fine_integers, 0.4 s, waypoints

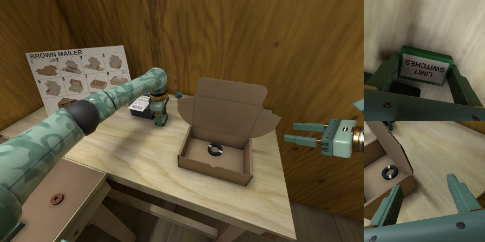R 547 -225 149, 45 74 -50, 85 -52 0, 66. L 631 259 16, 4 0 -100, -100 -9 -4, 69. Base. Head 16 42. Camera 154 23 479, 71 20 -68, 28 -96 0
54678,-22492,14914,-20615,-11544,-11901,6555,63101,25895,1585,-22985,21073,-422,6908,0,0,0,2802,7409

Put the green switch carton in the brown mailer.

54683,-22448,14929,-20602,-11522,-11935,6555,62140,25618,5585,-22933,21156,-424,6715,-1,5,3,2795,7411
